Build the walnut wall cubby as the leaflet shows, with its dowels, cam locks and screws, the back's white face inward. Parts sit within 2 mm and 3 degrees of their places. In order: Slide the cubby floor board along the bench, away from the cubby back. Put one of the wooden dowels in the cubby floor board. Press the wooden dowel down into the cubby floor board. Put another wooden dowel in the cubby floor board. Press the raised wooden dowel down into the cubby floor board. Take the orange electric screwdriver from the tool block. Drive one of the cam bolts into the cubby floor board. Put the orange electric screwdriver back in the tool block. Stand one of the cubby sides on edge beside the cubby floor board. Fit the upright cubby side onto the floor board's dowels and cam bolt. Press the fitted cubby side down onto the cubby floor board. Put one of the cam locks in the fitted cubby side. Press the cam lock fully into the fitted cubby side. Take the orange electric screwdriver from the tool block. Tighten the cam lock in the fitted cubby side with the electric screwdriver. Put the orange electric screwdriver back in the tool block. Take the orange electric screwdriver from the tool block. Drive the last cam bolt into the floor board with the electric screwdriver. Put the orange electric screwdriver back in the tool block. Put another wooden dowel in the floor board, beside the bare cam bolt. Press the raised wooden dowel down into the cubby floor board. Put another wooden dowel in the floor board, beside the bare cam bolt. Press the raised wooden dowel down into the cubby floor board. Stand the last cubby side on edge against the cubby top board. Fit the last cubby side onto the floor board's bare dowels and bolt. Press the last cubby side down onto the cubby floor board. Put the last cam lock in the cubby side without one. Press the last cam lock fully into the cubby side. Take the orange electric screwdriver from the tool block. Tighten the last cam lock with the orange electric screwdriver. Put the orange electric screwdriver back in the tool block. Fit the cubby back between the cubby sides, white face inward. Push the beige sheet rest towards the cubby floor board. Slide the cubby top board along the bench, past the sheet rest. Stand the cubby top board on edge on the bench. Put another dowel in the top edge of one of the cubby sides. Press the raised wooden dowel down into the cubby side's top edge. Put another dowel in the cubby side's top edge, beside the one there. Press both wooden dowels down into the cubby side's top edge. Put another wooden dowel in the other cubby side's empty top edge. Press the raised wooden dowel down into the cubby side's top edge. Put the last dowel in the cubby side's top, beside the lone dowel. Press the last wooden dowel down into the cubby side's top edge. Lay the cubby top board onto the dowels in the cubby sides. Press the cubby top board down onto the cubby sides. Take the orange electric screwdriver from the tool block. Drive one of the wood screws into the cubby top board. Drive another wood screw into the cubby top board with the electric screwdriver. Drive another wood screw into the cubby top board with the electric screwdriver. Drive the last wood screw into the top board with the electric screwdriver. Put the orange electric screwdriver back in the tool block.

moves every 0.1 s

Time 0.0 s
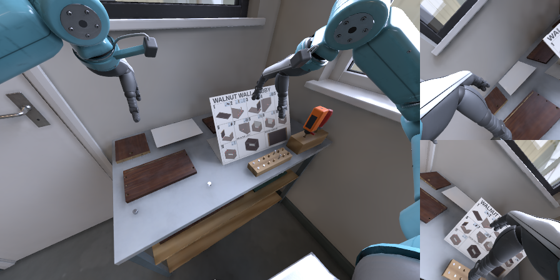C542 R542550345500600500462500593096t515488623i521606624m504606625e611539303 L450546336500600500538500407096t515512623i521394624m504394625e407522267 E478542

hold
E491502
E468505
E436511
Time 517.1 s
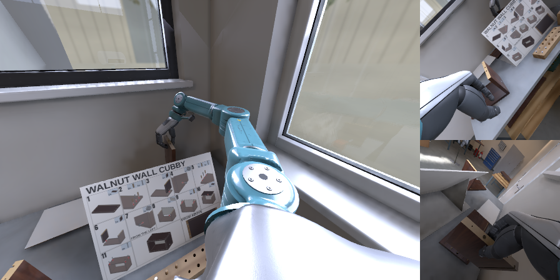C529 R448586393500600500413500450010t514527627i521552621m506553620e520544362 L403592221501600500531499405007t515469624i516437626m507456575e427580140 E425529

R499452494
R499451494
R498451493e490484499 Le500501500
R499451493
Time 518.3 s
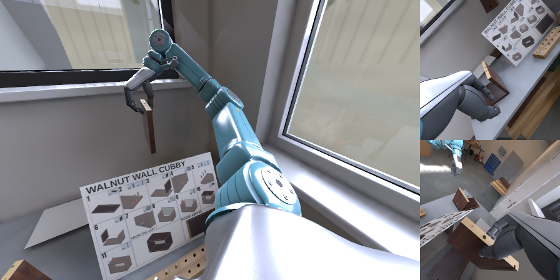C529 R441537370500600501414500448010t514527627i521552621m506553620e511530360 L403592221501600500531499405007t515469624i516437626m507456575e427580140 E425529

R480495450499498500500e495497499
R480496450499498500500e492496498
R479496450499498500500e489494497
R479495450e486493496
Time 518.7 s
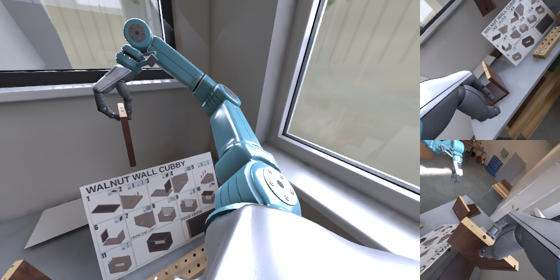C529 R433535349500600501416501446010t514527627i521552621m506553620e507528359 L403592221501600500531499405007t515469624i516437626m507456575e426581140 E425529

R480495449499498501500e483490495
R481495450500498501500
R481495453500498500500
R482495457
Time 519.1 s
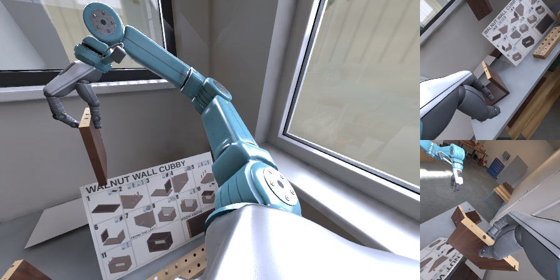C529 R424533326500600501417501444010t514527627i521552621m506553620e499524356 L403591221501600500531499405007t515469624i516437626m507456575e426580140 E425529

R486497466499499500500
R491497477499499501500
R496498488
R499499496
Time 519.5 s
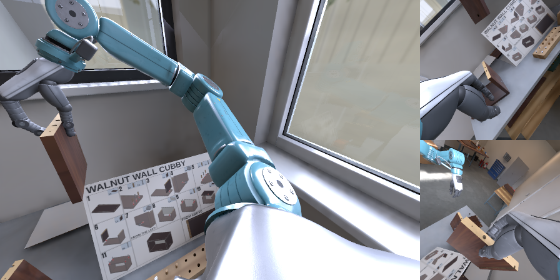C529 R420532315500600500418500443010t514527627i521552621m506553620e494521354 L403591221501600500531499405007t515469624i516437626m507456575e426580140 E425529

hold
hold
B500501500
B502504498
B506509495
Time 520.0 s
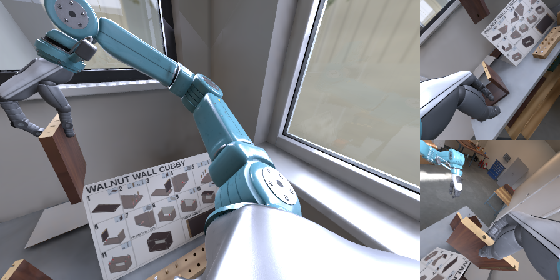C529 R419532315500600500418500443010t514527627i521552621m506553620e494521354 L403591221501600500531499405007t515469624i516437626m507456575e426580140 E425529

B511516491
B516523487
B520529484
B523535481
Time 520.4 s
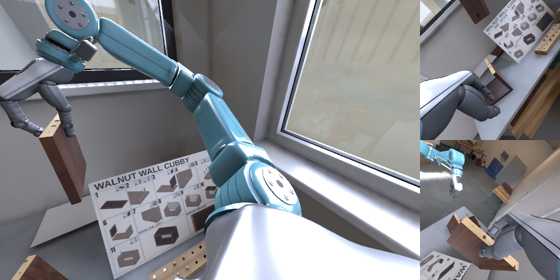C529 R419532315500600500418500443010t514527627i521552621m506553620e494521354 L403591221501600499531499405007t515469624i516437626m507456575e426580140 E425529

B526540478
B530544475
B533548473
B536552471
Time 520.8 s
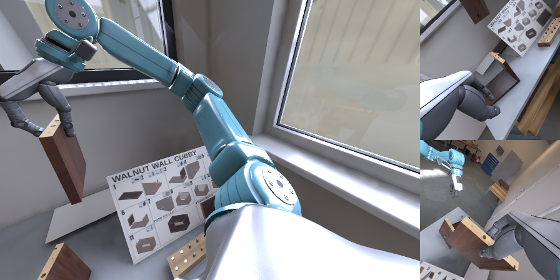C529 R419532315500600500418500443010t514527627i521552621m506553620e494521354 L403591221501600499531499405007t515469624i516437626m507456575e426580140 E425529

B537554469
B539556468
B540558467
B540558467
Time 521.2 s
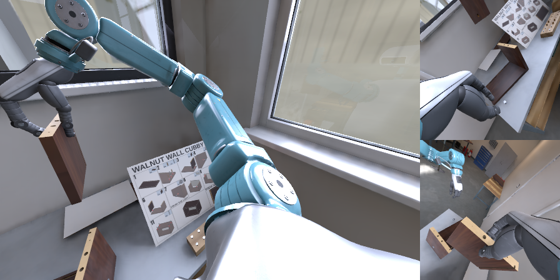C529 R420532315500600500418500443010t514527627i521552621m506553620e494521354 L403591221501600499531499405007t515469624i516437626m507456575e426580140 E425529

B540558467
B539557468
B538555469
B537553470
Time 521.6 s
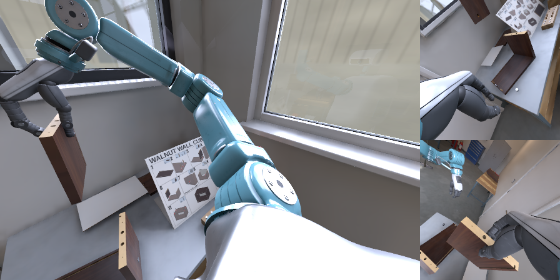C529 R420532315500600500418500443010t514527627i521552621m506553620e493521352 L403591221501600500531499405007t515469624i516437626m507456575e423580139 E425529

B534550472
B531546474
B528542477
B525537479
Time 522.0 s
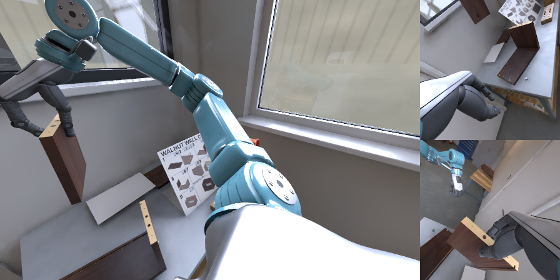C529 R420532315500600500418500443010t514527627i521552621m506553620e494521354 L403591221501600500531499405007t515469624i516437626m507456575e427580140 E425529

B521531482
B517525486
B513519489
B509513493
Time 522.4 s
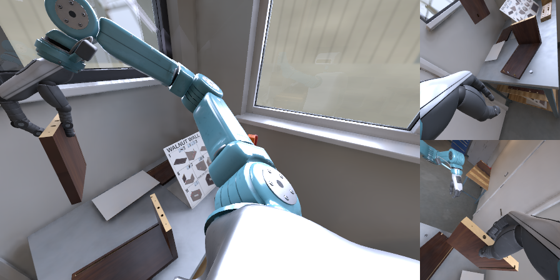C529 R420532315500600500418500443010t514527627i521552621m506553620e494521354 L403591221501600500531499405007t515469624i516437626m507456575e427580140 E425529

B504506497
hold
hold
E503501
